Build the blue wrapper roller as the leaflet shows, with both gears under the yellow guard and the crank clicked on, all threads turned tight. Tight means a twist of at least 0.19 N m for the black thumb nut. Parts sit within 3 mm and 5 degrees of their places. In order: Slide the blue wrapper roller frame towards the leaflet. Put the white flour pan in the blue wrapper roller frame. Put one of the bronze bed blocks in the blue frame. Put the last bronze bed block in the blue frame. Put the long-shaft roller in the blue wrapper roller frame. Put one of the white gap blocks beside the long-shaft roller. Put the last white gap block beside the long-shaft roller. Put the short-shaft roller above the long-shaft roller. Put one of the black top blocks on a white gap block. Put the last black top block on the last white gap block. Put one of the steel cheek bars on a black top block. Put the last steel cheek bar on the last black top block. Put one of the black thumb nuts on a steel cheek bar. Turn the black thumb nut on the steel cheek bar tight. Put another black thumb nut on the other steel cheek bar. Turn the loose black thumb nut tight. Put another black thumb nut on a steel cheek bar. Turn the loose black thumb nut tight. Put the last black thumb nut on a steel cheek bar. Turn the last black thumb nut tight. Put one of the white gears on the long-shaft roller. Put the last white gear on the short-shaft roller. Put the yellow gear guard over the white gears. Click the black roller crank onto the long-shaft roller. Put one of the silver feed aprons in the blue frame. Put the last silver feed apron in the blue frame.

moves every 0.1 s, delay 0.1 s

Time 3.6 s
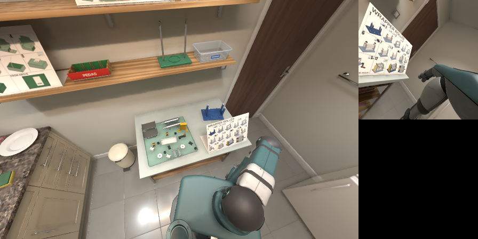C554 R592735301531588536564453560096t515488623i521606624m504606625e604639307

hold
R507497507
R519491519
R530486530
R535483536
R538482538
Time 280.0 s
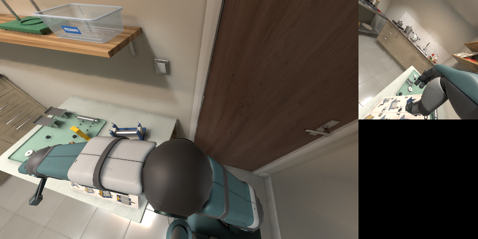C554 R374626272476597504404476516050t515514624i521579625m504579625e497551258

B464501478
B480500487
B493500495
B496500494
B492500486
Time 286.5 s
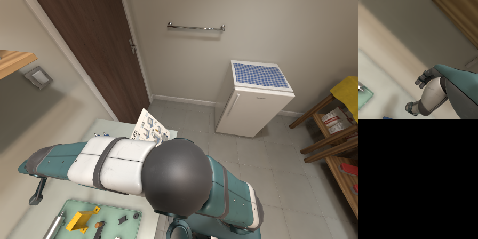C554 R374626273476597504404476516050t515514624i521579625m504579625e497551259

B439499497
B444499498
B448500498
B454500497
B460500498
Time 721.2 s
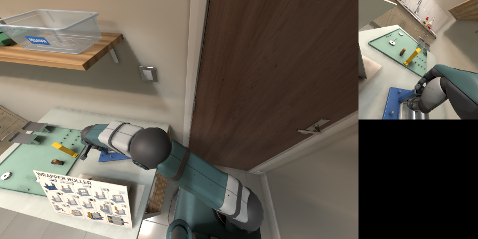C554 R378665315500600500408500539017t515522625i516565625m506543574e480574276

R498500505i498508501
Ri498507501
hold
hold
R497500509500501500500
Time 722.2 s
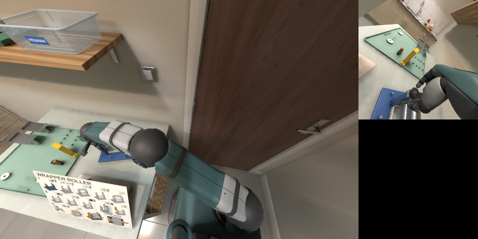C554 R375665320500600507406498533021t515522625i515573626m506543574e478579278

R500501498512486499500
R500500498512486499500
R501500497512486499500
R501501497512486499500
R501501497513486499500
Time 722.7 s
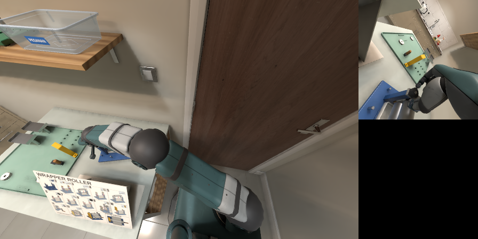C554 R375666320497596528400495507020t515522625i515571625m506543574e479576276

R501501498513486499500
R501500498513486499500
R501501498513487499500
R501501498511489499500
R501501498509491499500
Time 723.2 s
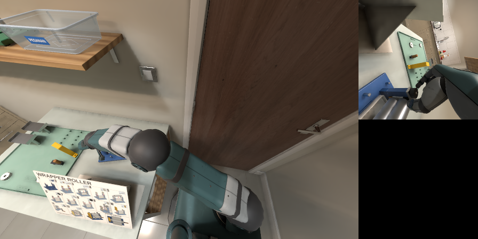C554 R375666320489587548402498482020t515522625i515571625m506543574e479574274

hold
R500500500502498500500
hold
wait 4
R501500501t500503499i500498500
Rt501507498i501495499m500500498
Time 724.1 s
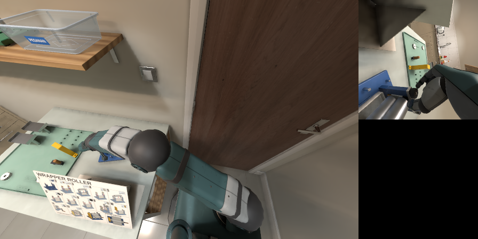C554 R375666320487584553403500476020t515522625i515571625m506543574e479574274

R501500501t500502500i500499500m500501500
R501500500t500504500i500496500m500500499
Rt500505499i500495499m500500497
Rt500497500i499501500m500500501
Rt500502501
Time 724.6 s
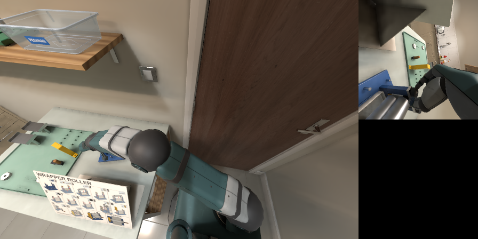C554 R376666320487584553403500476011t515529623i516567625m506543571e480574274

hold
Ri500502501
hold
Rt501511497i502489498m500500499
Rt500503500i500494500m500500501
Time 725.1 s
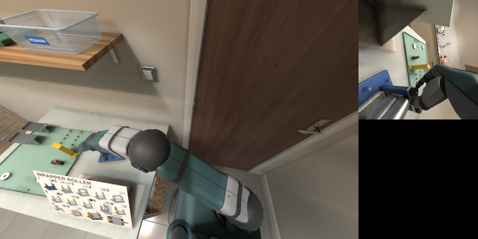C554 R376666320487584553403500476013t515530625i515571626m506544574e480574274

Rt500499500i500495500
Rt501514496i502486496m500500499
Rt503531487i504471488m500500497
Rt504539480i506463481
R500500501499501500500t504537481i507465483m500500497
R500499501495505499500t504536482m500500497
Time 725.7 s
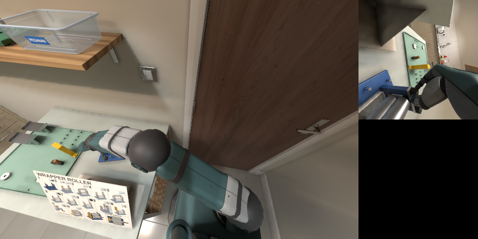C554 R376666320487584553403500476006t516534624i515565625m506544572e480574274

R499498502489510498500t503534483i506466484m500500497
R498498504480519498500t504533484i506468485m500500497
R498498505473529499500t504530486i505471487m500500497
R499498506469537503500t504529488i504473489m500500497
R500499506469540506500t504528488m500500497
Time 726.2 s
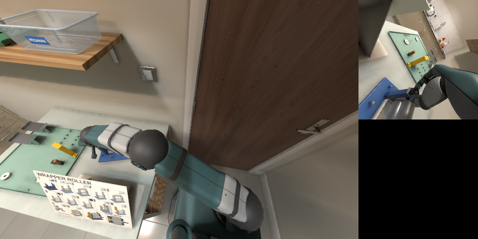C554 R375666320502597525400499509006t514533624i516565625m506544567e478577276

R501499506476535507500i504474490m500500497
R502499505483525507500t504527489i504475491m500501498
R501499502492513505500
Rt508528488i497475489m500501499
R501500502500501500500t509530487i503473488
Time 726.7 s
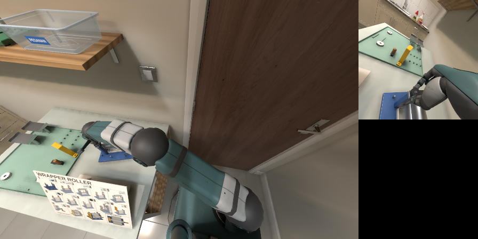C554 R375666321495600493415500552006t512533624i515564625m506545563e478579279

Rt508528488i503475490
Rt507527489i500476490
R500500500500500500500
hold
hold
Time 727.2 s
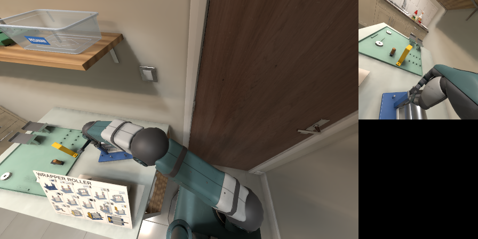C554 R375666321495600492415500553007t517532624i515564625m507545563e478579279

Rt503529488i504477491
R500500500500500500500
hold
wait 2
Rt502527489i503477491
Rt501513496i501489497
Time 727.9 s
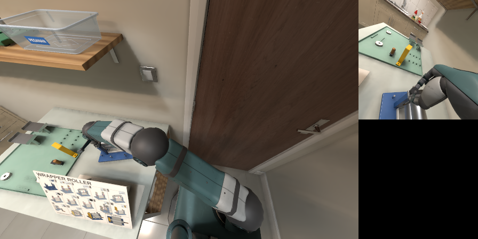C554 R375666321495600492415500553007t517532624i517564625m507545563e478579279

R500499500501499500500t500499500i499500500
Rt500498500i499502500
Rt500496500i500504500
R500500500500499499500t499492500i500506500m500499503
R500500499501498499500t499492500i500507500m500499506
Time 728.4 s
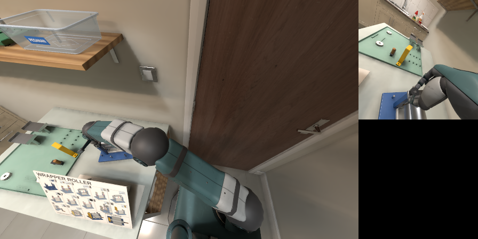C554 R375666321495600493415500552011t517529625i516567625m507545563e478579279

R500500498505493498500t499495500i499502500
R500499498509485496500t499499500i499499500m500500506
R500500497518474493500m500500506
R499501495526464493500
R500501494531461495500
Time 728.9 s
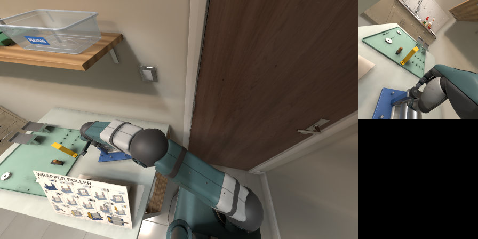C554 R375666321501600507405499532019t515523625i515571625m507544571e478579278

R502501494531464498500
R503501495526474501500
R503501497518483502500
R501501499509492502500
hold
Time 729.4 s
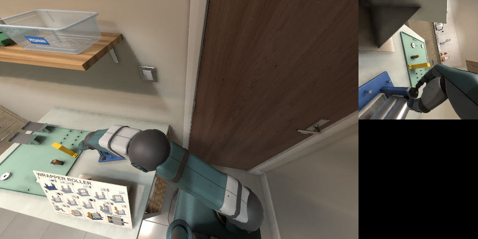C554 R376666320488585551402500478019t515523625i515570625m507544574e479574274

R500500500500500500500m500500501
hold
Rt500506500i500496500
R501499500500500500500
Ri500495500
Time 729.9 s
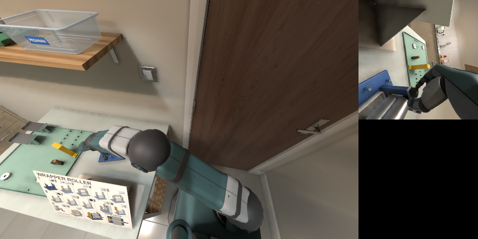C554 R376666320487584553403500476016t515525625i515569625m507544574e479574274

R500500500t500505500i500495500
R500500500t500504499i501495499
Rt502517494i503483494m500500497
Rt503529487i505471487
Rt503531485i505468485m500500497
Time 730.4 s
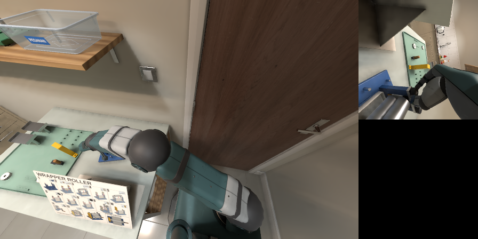C554 R376666320487584553403500476007t516532624i516565625m507544573e480574274

Rt504536482i506463481m500500497
R500499500495504499500t504537481i506461479m500500497
R500498501489510498500t505538480i507460478m500500497
R499497503480519498500t504536481i506463480m500500497
R499497505473529499500t505534483i506465483m500500497
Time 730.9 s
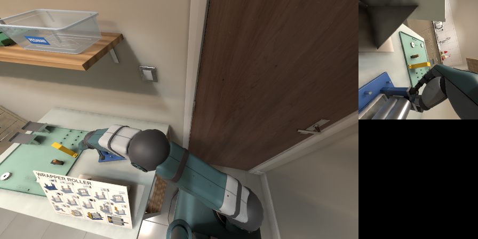C554 R376666320493589544401499486006t515533623i516564625m507544568e479575275

R500497506469537503500t504531486i505468486m500500497
R501498506469540506500t504528487i505470487m500500497
R502498505475535507500t504526489i505472488m500500497
R502499504483525507500t504524490i504474489m500501498
R502499503492513505500t503523491i504475490
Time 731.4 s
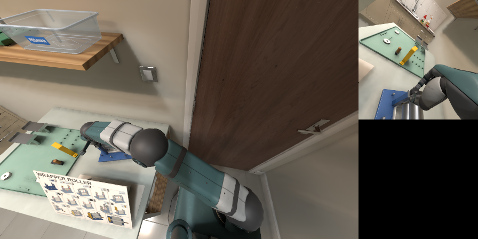C554 R376666320499600497411500546006t516533623i515565625m507544564e478579278

R502499502497505502500t502522491i504477491
R501499501t502522492
hold
R501500500500500500500t502524490i505475490
hold
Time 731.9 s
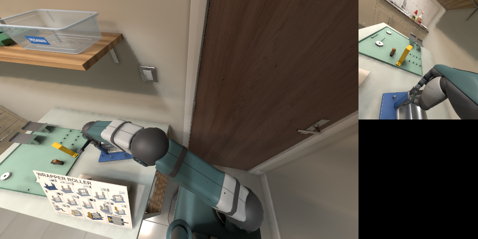C554 R375666321495600492415500553007t516532624i515564625m507545563e478579279

hold
hold
Rt506523491i496475489
R500499500t505515495i495481493
Rt502503499i498496499
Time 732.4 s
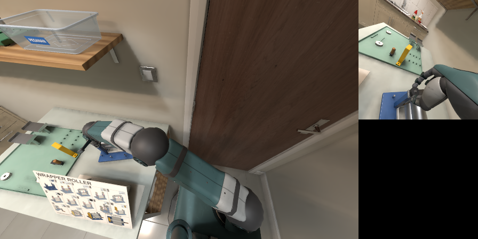C554 R376666321495600492415500553005t512534623i524563625m507545563e478579279

R500499500501499500500t501498500i501502500
R501499501t501497500i503503500
Ri502503500
R500499500500499499500i501502500
R500499499502497499500t501495500i498502500m500499503
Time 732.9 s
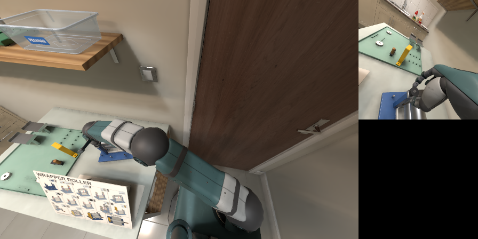C554 R376666321495600493415500552010t513530623i524567625m507545563e478579279

R500500498505492497500t501494501i495501500m500499507
R500500497511483495500t502495501i494501500m500498507
R499500496520472493500t502497501i496502500m499500506
R499501495527463493500i496502500m499500505
R501501494531462496500i497501500
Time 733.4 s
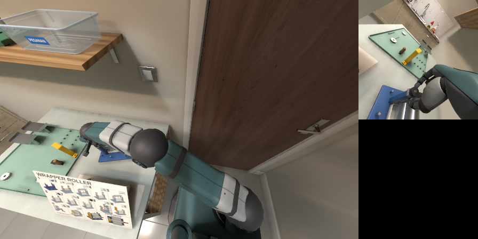C554 R376666321502599514403499523017t515524624i519569625m506543571e478579278

R502501494531466499500t500499500
R503501495525475501500i498500500
R502501497516485502500i499500500
R501501499508493501500
hold
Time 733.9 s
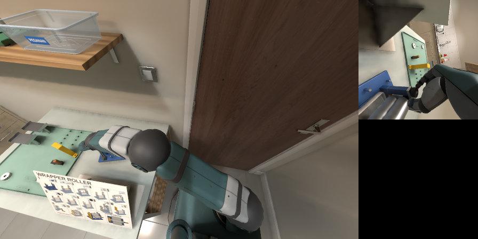C554 R376666320487584552403500477018t515523624i515570626m506543574e480574274

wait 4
R500500500
hold
hold
Rt500502500i500497500
Rt500505500i500495500
Ri500495500
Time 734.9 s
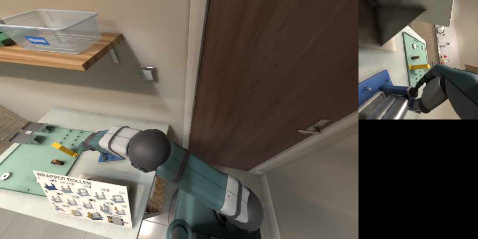C554 R376666320487584553403500476017t515524624i515569626m506543574e480574274

Rt500504500i500494500
Rt500504500i500500499
Rt500504500i500500499
Rt500501500i500495499
Rt502516495i503478494m500500498
Rt503531486i506463484m500500497
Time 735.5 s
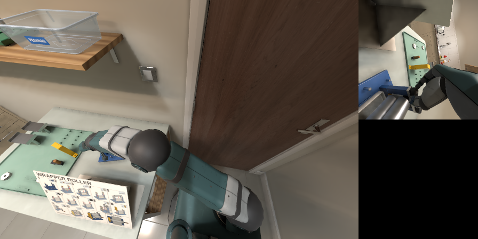C554 R376666320487584553403500476010t515530624i515568625m506543574e480574274

Rt505539479i508457477m500500497
Rt504537481i507461479m500500497
R500499501496503499500t504534484i507462481m500500497
R499499501491508498500t504531485i507464482m500500497
R499498503483516498500t503529487i506467485m500500497
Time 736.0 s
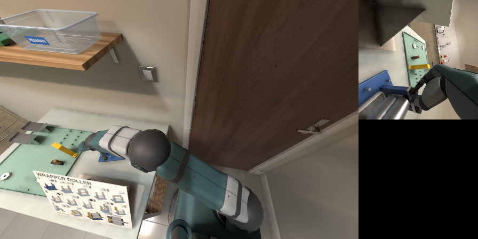C554 R375666320488585552403500478006t516533624i515564625m506543569e479574274

R499498505475526499500t502525490i505471488m500500497
R499498506470535502500t502521492i505475490m500500497
R500498506468540505500t501518493i504477491m500500497
R501499505473537507500t502517494i501478492
R501499504481528507500t504521492i498475490m500501498
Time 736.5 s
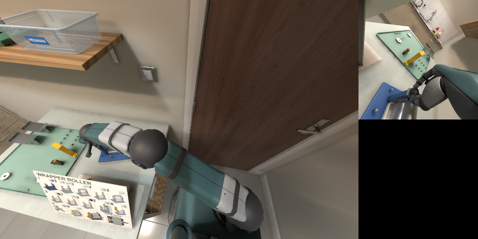C554 R375666320502599511404499527006t514532624i521564626m506543565e478579277

R502499503490517505500t506527489i502470487
R502499502496507503500i504471487m500501499
Rt502526490i505472489
Rt501525490i505473489
Rt500523492i503476491
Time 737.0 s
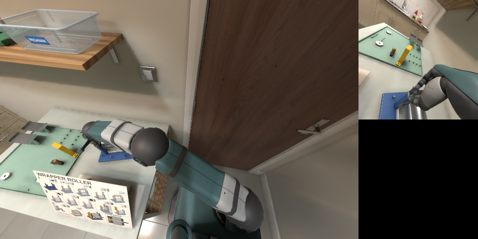C554 R375666321495600492415500553007t518531624i516563625m506544563e478579279

Rt500510497i501489497
Rt500499500i501500500
R501499501t500497500i501502500
Rt500496500i501504500
R501500500501499499500t499494500i500505500m500500502
